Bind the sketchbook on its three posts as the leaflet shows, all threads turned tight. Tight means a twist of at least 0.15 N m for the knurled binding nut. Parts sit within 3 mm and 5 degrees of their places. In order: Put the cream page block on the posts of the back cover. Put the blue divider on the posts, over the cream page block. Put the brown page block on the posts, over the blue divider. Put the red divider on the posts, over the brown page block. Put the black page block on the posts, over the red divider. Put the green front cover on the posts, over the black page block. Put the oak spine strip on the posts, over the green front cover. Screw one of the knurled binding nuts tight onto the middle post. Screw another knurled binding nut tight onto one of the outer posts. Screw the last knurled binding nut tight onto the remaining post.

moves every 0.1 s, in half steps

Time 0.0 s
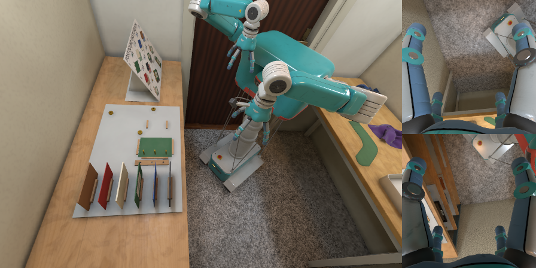C552 R559617449500600501566501425126t500427623i572500623m500572623r428500623e508581496 L558622356499600500435500576126t500573623i573500623m500427623r427500623e630581354

R501498502 L501496502
R501496502 L501498502
R501492502
R503488501e498500494 Le501494497
R503484501e496498491 Le502490496
R501480502e497492492 Le504488495
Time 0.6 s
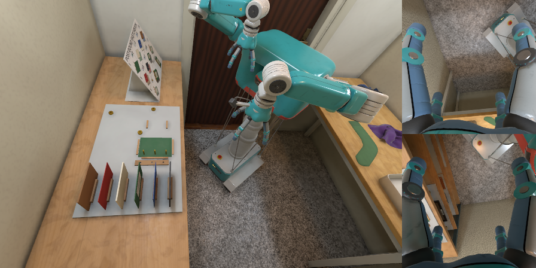C552 R559615449500600501566501425126t500427623i572500623m500572623r428500623e508580495 L557622356499600500435500576126t500573623i573500623m500427623r427500623e630580354

R502478503e499488496 Le502488496
R502472503e499484496 Le504486495
R501468502e499480496 Le503484493
R503466501e499474496 L501498502e503480493
R503464501e499470496 Le503478493
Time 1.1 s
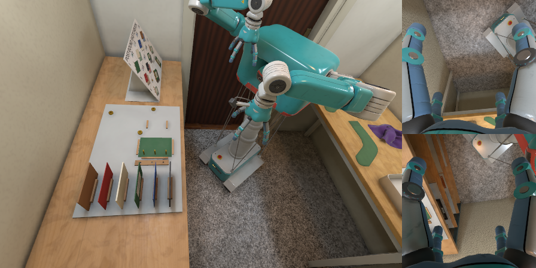C552 R559608449500600501566501425126t500427623i572500623m500572623r428500623e507575494 L557622356499600500435500576126t500573623i573500623m500427623r427500623e630576352

R501460502e501468497 Le503476493
R501458502e499468498 Le503476493
R501456502e501466497 Le501476494
R501454502e501464497 Le501478494
R501454502e501464497 Le500478493
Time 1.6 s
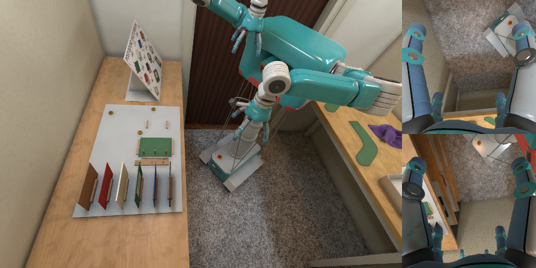C552 R559597449500600501566501425126t500427623i572500623m500572623r428500623e507566493 L557623356499600500435500576126t500573623i573500623m500427623r427500623e631569351

R503454501e501462497 Le500476493
R503454501e501462497 Le500476493
R501454502e501462497 Le499476496
R501454502e501464497 Le499476496
R501456502e501464497 Le499478496
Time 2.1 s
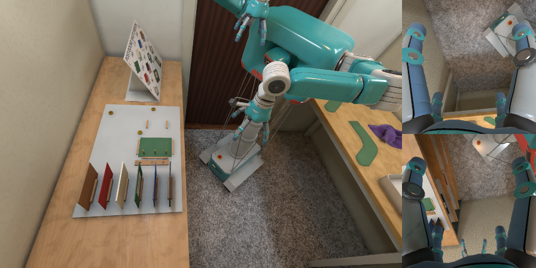C552 R559586449500600501566501425126t500427623i572500623m500572623r428500623e508555492 L558623356500600500435500576126t500573623i573500623m500427623r427500623e630563349

R501458502e501464497 Le498478494
R501458502e498464497 Le497478495
R503462501e498466497 Le497476495
R503466501e498468497 Le498478497
R502468503e499474498 Le498482497
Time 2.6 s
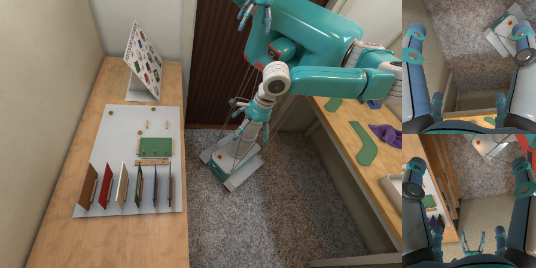C552 R559574449500600501566501425126t500427623i572500623m500572623r428500623e507546492 L557623356499600500435500576126t500573623i573500623m500427623r427500623e629556348

R502470503e499478498 Le499486498
R501476502e501482497 Le499488498
R501480502e501486497 L503494501
R501484502e501490497
R503488501
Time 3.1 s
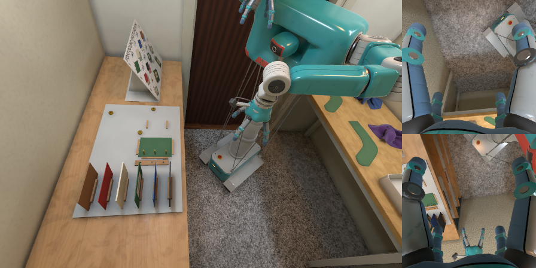C552 R559569449500600501566501425126t500427623i572500623m500572623r428500623e507541491 L558622356499600500435500576126t500573623i573500623m500427623r427500623e629553348

R503492501
hold
hold
hold
R501496502 B502500504
L501496502 B507500514
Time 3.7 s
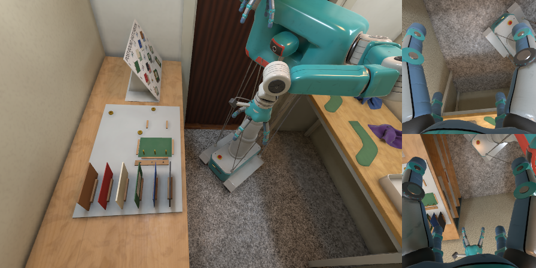C552 R559568449500600501566501425126t500427623i572500623m500572623r428500623e507541491 L558622356499600500435500576126t500573623i573500623m500427623r427500623e629553348

B513500529
L502498499 B519501544
L502500496 B525503555
R501498494 B529504561
L501498497 B532506561
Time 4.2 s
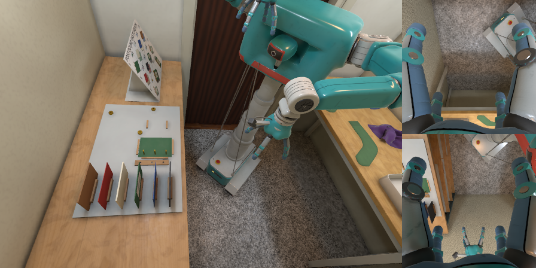C552 R556568430499600500579501439126t500427623i572500623m500572623r428500623e497541461 L572622338499600500422500562126t500573623i573500623m500427623r427500623e643553343

B535508559
B535510553
B533512548
B531514542
B527516533
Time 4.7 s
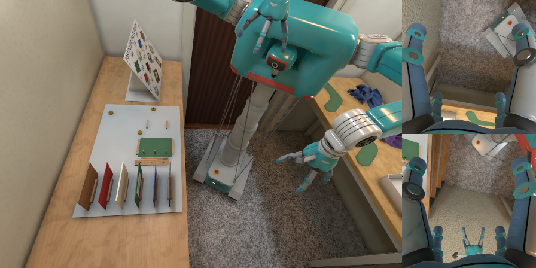C552 R556568399499600500593501463126t500427623i572500623m500572623r428500623e491541414 L597622316499600500408499538126t500573623i573500623m500427623r427500623e664553340

B521518523
B515519511
L501496504 B509521497
R501496509 B505522483
R499496510 L497494507 B510522475
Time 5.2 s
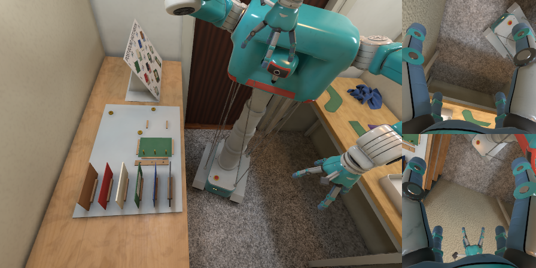C552 R557568387499600501596501472126t500427623i572500623m500572623r428500623e491541395 L605622307499600500404499529126t500573623i573500623m500427623r427500623e670553339

B523521468
B536519456
R494502484 B546518444
L493504493 B552516438
B553514437
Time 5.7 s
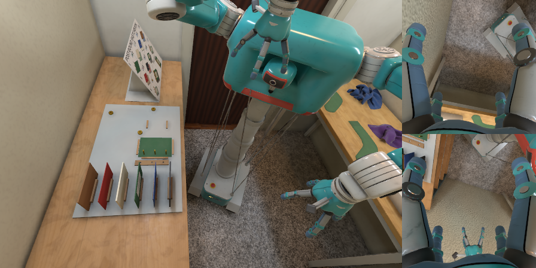C552 R546568369499600501594501465126t500427623i572500623m500572623r428500623e481541383 L589623286499600500407500536126t500573623i573500623m500427623r427500623e655553313

B549512441
L503494505 B541510447
B529508454
B515507463
hold
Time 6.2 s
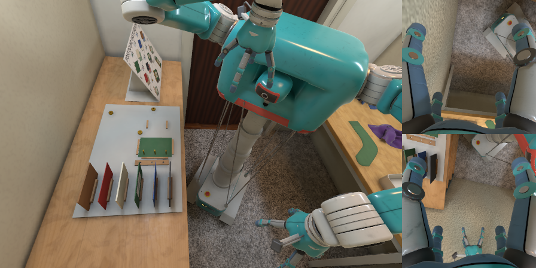C552 R535568356500600501589501454126t500427623i572500623m500572623r428500623e471541378 L567623269500600500411499547126t500573623i573500623m500427623r427500623e637553289

hold
L507496503
hold
hold
hold
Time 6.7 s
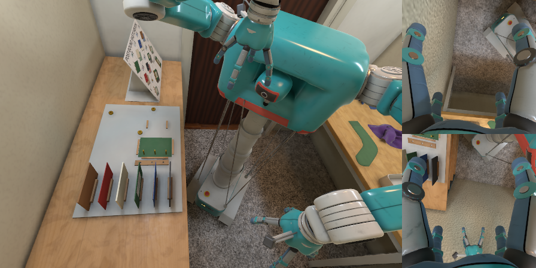C552 R534568358499600501588501453126t500427623i572500623m500572623r428500623e471541379 L565623270499600500412500548126t500573623i573500623m500427623r427500623e635553288

hold
hold
L500498500
Rt500502500i499500500m500499500r501500500 L500498500 B500500500
R497502499498498497500t500510500i490500500m500490500r510500500
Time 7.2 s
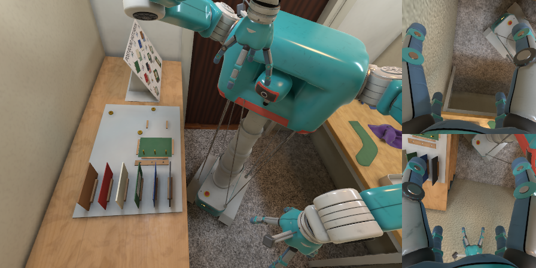C552 R534568358499600500588501453126t500428623i572500623m500572623r428500623e471541379 L565622270499600500412500548126t500573623i573500623m500427623r427500623e635553287

R491510494496494493500t500512500i488500500m500488500r512500500e483510514
R482522488491486487500t500511500i489500500m500489500r511500500e466514532
R472534480487478480500t500508499i490500499m500490499r510500499e448524549
R460548472480472477500t500506500i489500500m500489500r511500500e439546557
R452556467476468478500t500505500i489500500m500489500r511500500
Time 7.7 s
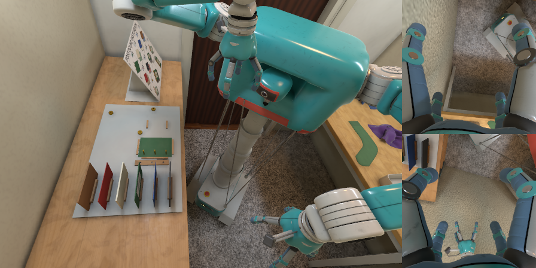C552 R528576353514599491593484468099t500443623i556500623m500556623r444500623e460547389 L565622270499600500412499548126t500573623i573500623m500427623r427500623e635553288

R447562468471468481500t500505500i488500500m500488500r512500500
R444564470465470487500t500506500i489500500m500489500r511500500e451594564
R443566473462474494500t500507500i489500500m500489500r511500500e460590567
R442568471461478499500t500508500i488500500m500488500r512500500e466576575
R442568471462484504500t500509500i488500500m500488500r512500500
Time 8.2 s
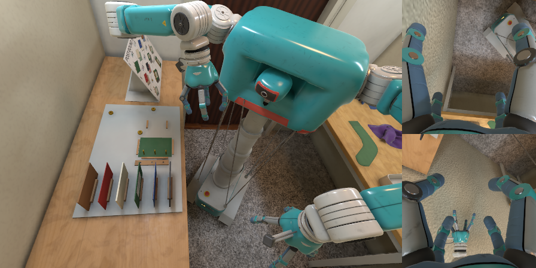C552 R515592345529591470595469498077t500451623i541500623m500541623r459500623e448570407 L565622270499600500412500548126t500573623i573500623m500427623r427500623e635553288

R442568471464490507500t500509500i488500500m500488500r512500500
R446568469466498506500t500512500i487500500m500487500r513500500
R448568465469508504500t500512500i489500500m500489500r511500500
R447568460474520498500t500512500i494500500m500494500r506500500
R448566458479532490500t500513500i496500500m500496500r504500500
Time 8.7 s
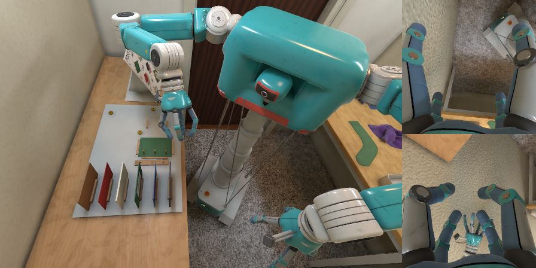C552 R499613333526577442596474507042t500469623i524500624m500524624r476500624e446585424 L565622270499600500412500548126t500573623i573500623m500427623r427500623e635553288

R446564459482542481500t500504499i493500498m500493498r507500498
R445562460487552470500t500501500i498500500m500498500r502500500
R441560465495560460500t500503499i496500499m500496499r504500499
R437558470500564452500t500511497i489500495m500489495r511500495
R433560479502566446500t500504500i502500500m500501500r499500500
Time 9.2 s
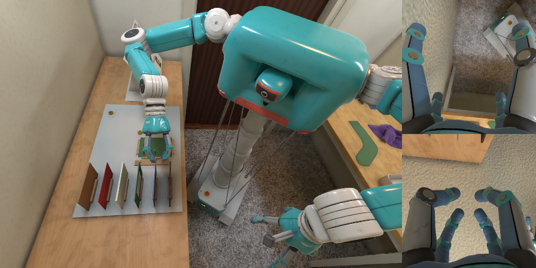C552 R483630322514566426577446466027t500477622i518500622m500518622r482500622e450602429 L565622270499600500412500548126t500573623i573500623m500427623r427500623e635553288

R431560490506566441500t500500501i504500501m500504501r496500501
R429560501509564437500t500497502
R429558509507562435500
R430556518507560435500
R433554525509558437500
